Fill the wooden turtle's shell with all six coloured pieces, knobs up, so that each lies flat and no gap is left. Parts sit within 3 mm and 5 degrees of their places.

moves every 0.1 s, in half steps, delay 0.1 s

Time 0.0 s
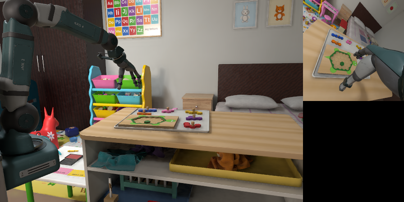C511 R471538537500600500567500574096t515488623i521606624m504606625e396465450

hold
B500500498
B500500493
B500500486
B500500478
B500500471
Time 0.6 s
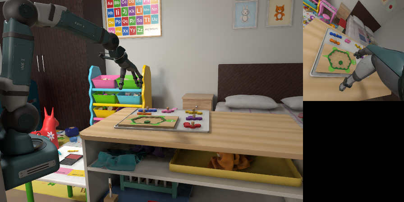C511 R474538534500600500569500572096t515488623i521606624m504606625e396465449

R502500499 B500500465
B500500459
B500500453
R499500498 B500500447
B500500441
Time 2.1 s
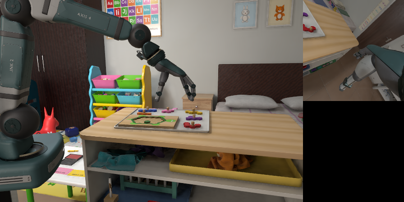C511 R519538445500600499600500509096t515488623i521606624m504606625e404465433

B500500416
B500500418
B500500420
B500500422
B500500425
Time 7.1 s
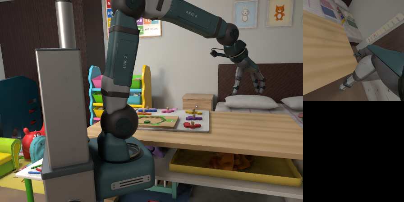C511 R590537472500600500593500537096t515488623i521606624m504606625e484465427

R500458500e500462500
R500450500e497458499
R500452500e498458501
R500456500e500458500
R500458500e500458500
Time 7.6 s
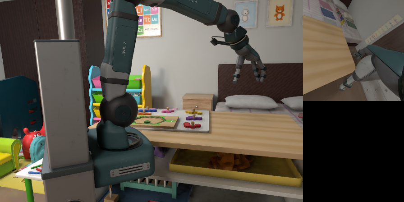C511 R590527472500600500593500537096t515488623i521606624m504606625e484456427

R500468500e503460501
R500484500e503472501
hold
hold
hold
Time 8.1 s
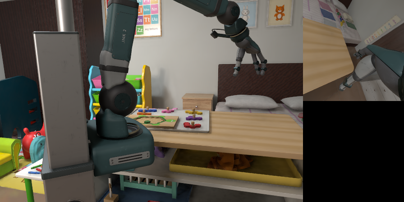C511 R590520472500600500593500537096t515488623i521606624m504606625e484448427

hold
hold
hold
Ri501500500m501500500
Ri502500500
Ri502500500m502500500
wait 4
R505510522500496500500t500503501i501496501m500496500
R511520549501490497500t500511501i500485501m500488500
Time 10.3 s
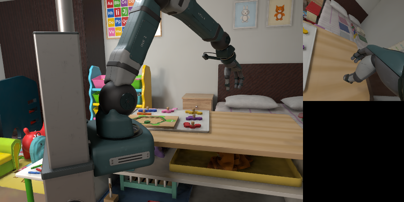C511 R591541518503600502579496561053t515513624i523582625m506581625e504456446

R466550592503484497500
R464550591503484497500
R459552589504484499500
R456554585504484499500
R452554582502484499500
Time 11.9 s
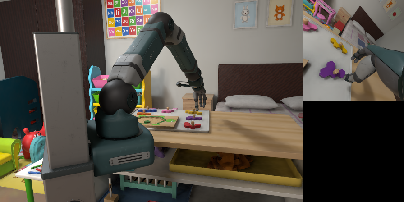C511 R565574568505600507555491583055t515512624i524582626m506582625e509476476

R500484500e500484500
R500474500e500472500
R499474498e501472502
R499486498
hold
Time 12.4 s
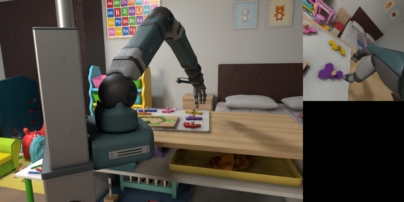C511 R565569567505600507555491583055t515512624i524582626m506582625e509471476

R500500500
hold
hold
R512510519505500496500
R525522540510500493500
R533534552512500492500
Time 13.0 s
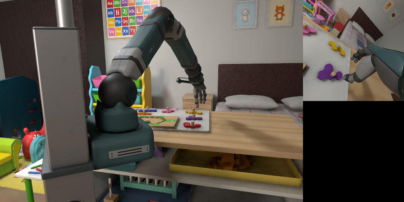C511 R566569569506599509555489583055t515512624i524582626m506582625e510472477

R533540551512500492500
R521550533508500493500
R509558514505500496500
R500548500
R494534489
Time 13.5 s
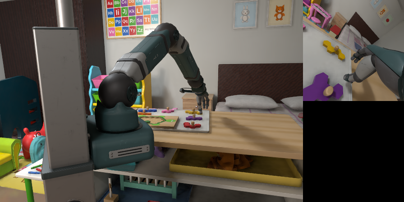C511 R573581580511598517554480582055t515512624i524582626m506582625e515485485

R490518476
R488506462500502500500
R485498461
R483498467
R490500482
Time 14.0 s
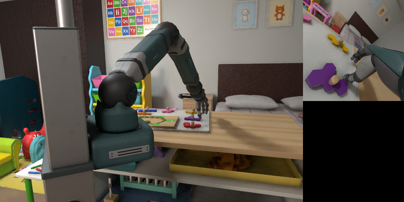C511 R570586573512598517555479581055t515512624i524582626m506582625e514482483

hold
R499500498
hold
hold
hold
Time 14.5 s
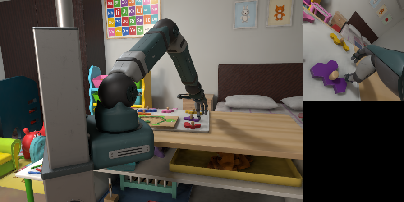C511 R568586570512598517555479581055t515512624i524582626m506582625e514481482

R500484500497500503500t500512500i500488500m500488500
R498466501491500505500
R491460497486498509500t500511500i500488500m500488500
R479464492485498511500t500503500i500493500m500495500
R457478484485496511500t500503500m500496500
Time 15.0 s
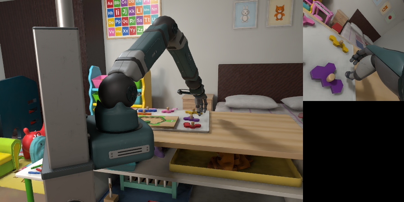C511 R567581570508599511555486583032t515523624i524570626m506570625e512478481

R440494475486494509500t500503500
R440508475489494506500t500502499i500498499
R452516480493494504500t500503499i500496499m500498499
R474526489t500501500i500498500m500499500
R491532497t500503500i500498500m500499500
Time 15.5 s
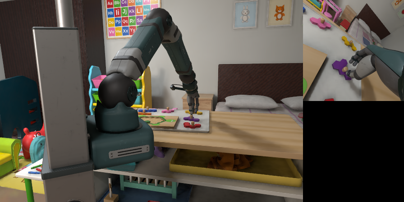C511 R554580564501600501551499586023t515527624i524564625m506566625e507471478

R498522501
Rt500502500i501500500m500498500
Rt500502500i500499500m500499500
Rt500503500i500496500m500496500
R500502500t500503500i500495500m500496500
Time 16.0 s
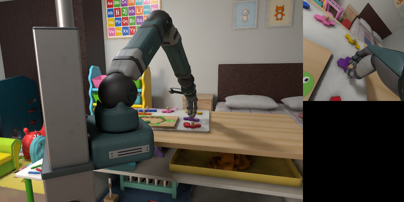C511 R553584563500600500551499586019t515530624i524563625m506564625e508473480

Rt500503500i500495500m500496500
Rt500503500i500495500m500495500
Rt500503500i500499500
Rt500498500m500495500
Rt500501499i499497499m500500499
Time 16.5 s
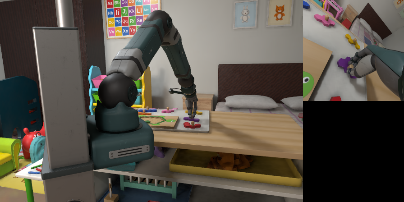C511 R553584564500600500551499586010t515533624i524557626m506558625e508473480

Rt500504499i499496499m500500499
hold
hold
R500474500m500499500
R497452499
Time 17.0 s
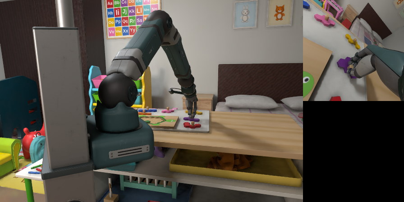C511 R553584563500600500551500586009t515533624i524557626m506558625e508473480

R491446497
R477456495498498501500
R453474490500494500500
R428490483500490500500
R408496481500486500500
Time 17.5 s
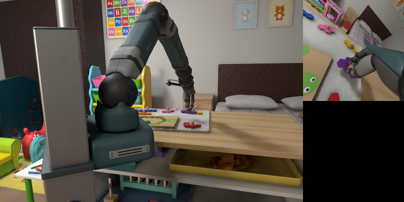C511 R547573562500600500549500587009t515533624i524557626m506558625e503466474

R399498479500484500500
R397500478500484500500
R395500479500484500500
R395500479501482502500
R394500477501482502500
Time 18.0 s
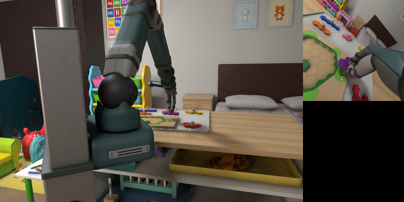C511 R521573556501600501536499593009t515533624i524557626m506558625e492458469

R392500477501482502500
R395500479500480500500
R406500481500482500500
R422502485501486502500
R449508491501490502500
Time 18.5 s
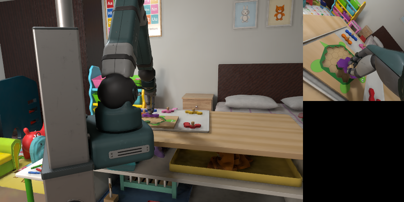C511 R495573550500600502519498598009t515533624i524557626m506558625e482453464

R474518496
R489520499
R496516501
R498510501
R498508501
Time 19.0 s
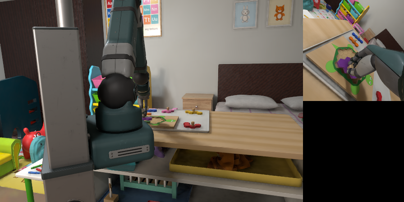C511 R488577548500600502515498599009t515533624i524557626m506558625e480454466

R500506500
hold
hold
R500500500
hold
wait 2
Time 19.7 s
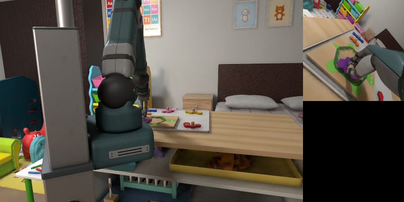C511 R487578548500600502515498599009t515533624i524557626m506558625e480455467

R501500502501504502500
R501502504500508506500
R501506504t502504499
R500512500
R499514498
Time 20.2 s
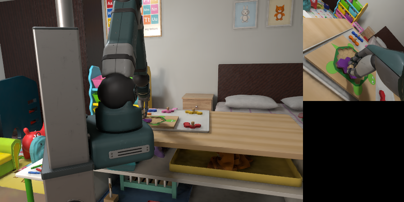C511 R488579549497600502518499598009t516533624i524557626m506558625e480455468

R500512500
R500510500
R499508498
hold
hold
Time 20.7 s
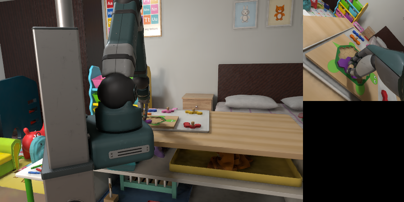C511 R487582549497600502518499598009t516533624i524556626m506557625e481457470

hold
R500502500
R497502499t499504499
R496502501
R499502503
R501502502
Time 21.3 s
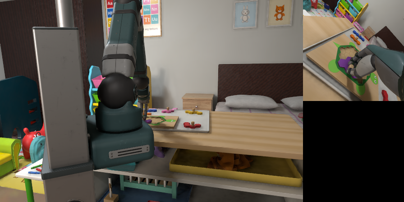C511 R487582549497600502518498598009t516533624i524556626m506557625e480457470

hold
R500502500
R500504500
hold
hold
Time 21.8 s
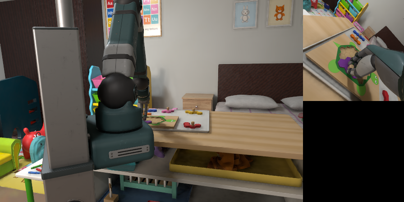C511 R487583549497600502518499598009t515533624i524556626m506558625e481457471

hold
hold
R502502499i500499500
R502500499t500501500
Rt500499500i500501500m500501500
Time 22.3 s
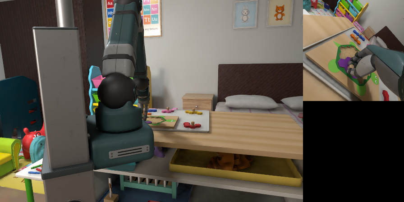C511 R487583549497600502518499598010t515533624i524557626m506558625e481457471

R500496500t500496500i500503500m500503500
R500492500m500503500
R502476499t500498500i500503500m500504500
R508460500t500497500i500508500m500506500
R527464498502506499500t500486500i499515500m500517500
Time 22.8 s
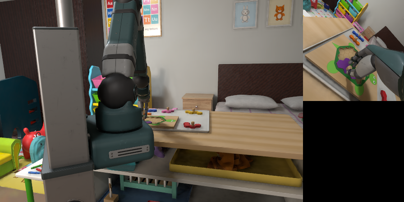C511 R487579549497600502518499598017t515529624i524561626m506562625e480456469

R552480498502510499500t500483500i500519500m500518500
R579494498501514497500i500515500m500514500
R598498498503518497500
R608500497503520497500
R612500496503520497500
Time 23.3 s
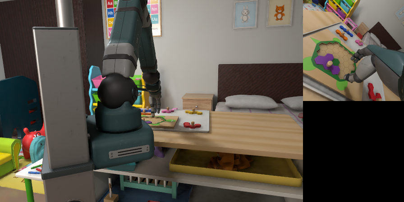C511 R506575549499600505530496595054t515513624i524581626m506581625e485454465

R614502496503520495500
R611502494503518495500
R603500495503516495500
R591500496503514495500
R564506497501510497500
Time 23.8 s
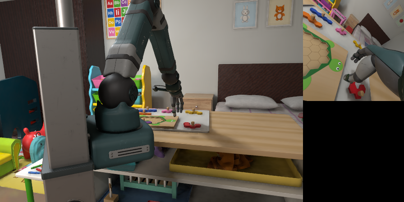C511 R534575549503600507546493589055t515512624i524582626m506582625e496458467

R537510497501506497500
R516508497
hold
hold
hold
R499500498507500496500
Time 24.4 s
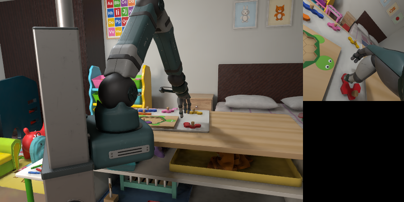C511 R541577548505600507549491587055t515512624i524582626m506582625e500460468

R499502496515500493500
R499514496515500493500
R499528496511500494500
R500540500507500496500
R505540503
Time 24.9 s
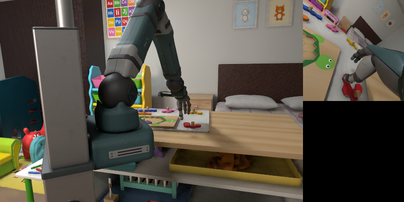C511 R541580548510598517549481585055t515512624i524582626m506582625e501461470

R516526510500502500500
R527510519
R536500520500504500500
R539500517500504500500
R538498513500504500500
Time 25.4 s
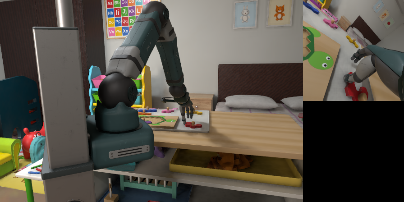C511 R546586552511598517550480584055t515512624i524582626m506582625e505467474

R533500511500504500500
R520500504
hold
hold
hold
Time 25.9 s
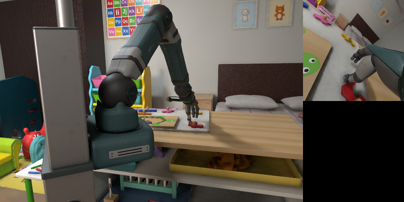C511 R553586554511598517552480583055t515512624i524582626m506582625e507469475

R502500499
hold
hold
hold
R498478501
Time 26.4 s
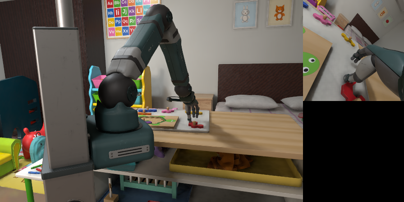C511 R553586554511598517552480583055t515512624i524582626m506582625e507469475

R498456501
R503446495500502500500
R513452489500504500500
R538470473500510500500
R560490458500514500500
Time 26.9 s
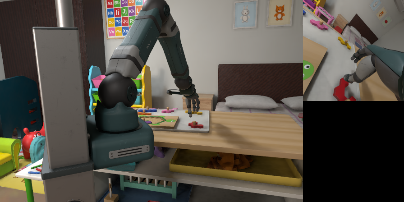C511 R553577553511598517553479582055t515512624i524582626m506582625e505463470

R569502453502516499500
R564510457502516499500
R545528469500510500500
R524544482
R507548489500502500500
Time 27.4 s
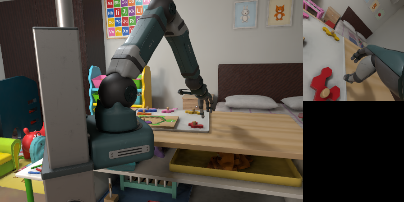C511 R569577543513598516563479575055t515512624i524582626m506582625e511464467

R497540490
R488522481
R476508470
R466500467
R463500470500498500500
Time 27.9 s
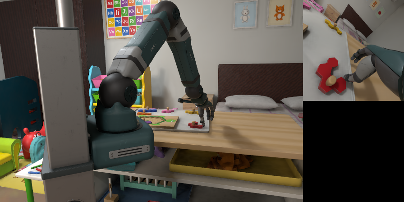C511 R567586538513598516564479574055t515512624i524582626m506582625e513467469

R462500478500496500500
R457500484498494501500
R455500489498494501500
R453500496500494500500
R453500502500492500500
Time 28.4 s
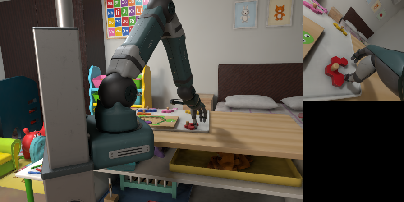C511 R556586532513598516561479576055t515512624i524582626m506582625e509463467

R454500508500492500500
R458500513500492500500
R465500515500492500500
R478500511
hold
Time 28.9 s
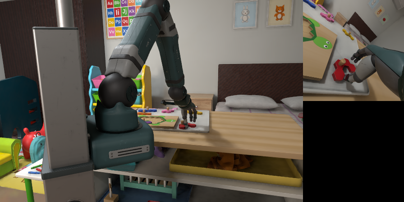C511 R545586534512598518555479581055t515512624i524582626m506582625e504461468

hold
hold
hold
hold
R502482499495500504500t500510500i500491499m500490500
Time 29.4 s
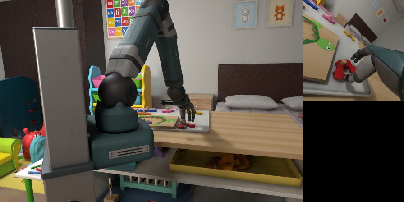C511 R544586535512598518555479581055t515512624i524582626m506582625e504461468

R500466500490500507500t500513500i500488499m500488500
R493462504485498511500t500512500i500488500m500488500
R482468510481496512500t501500500i500499500m500499500
R469486516480492510500t500502500i500499500m500498500
R461508516484490509500t500503500i500495500m500495500
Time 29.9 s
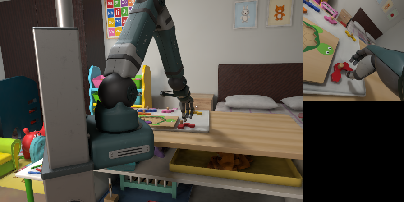C511 R543579535505599509555489583031t515524624i524570625m506570625e500457463

R473526513491492505500i500495500
R488534508t500505500i500495500m500495500
R496524501t500504500i500496500
Rt500502500i500498500
Rt500503499i499498499m500497499
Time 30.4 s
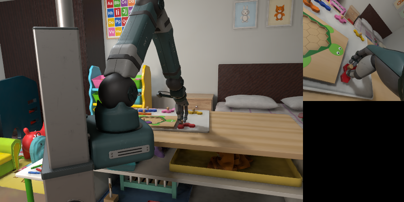C511 R536584538500600500550500587021t515528624i524565625m506564626e500459467

Rt500501500i500499500m500498500
Rt500503499i500498499m500498499
Rt500503500i500496500m500495500
Rt500504500
hold
Rt500503500i500496500m500495500
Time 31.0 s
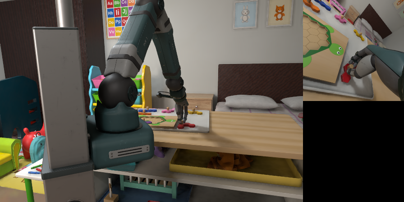C511 R536584538500600500550500587012t516533624i524560625m506559625e500459467

Rt500498500m501500500
Rt500501500i500501500m500500499
Rt500504499i500501500m500499499
Rt500505499
Ri500499500
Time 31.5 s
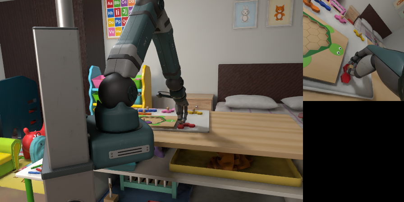C511 R536584538500600500550500587011t516533624i524559625m506558625e500459467

Ri500498499m500497499
hold
hold
R500474500
R498448501
R492440502498498501500
